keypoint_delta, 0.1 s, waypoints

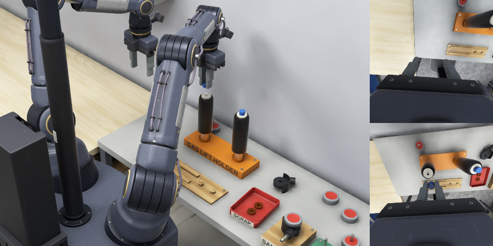R 78 974 1589, 0 100 -1, 71 -1 -70, 17. L -125 955 1645, 0 100 0, 71 0 -70, 66. Base. Camera 1240, 1 58 81, 100 -1 0

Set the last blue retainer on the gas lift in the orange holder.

R505525516512500490489501514 L500500499500499500500499500 B500500500
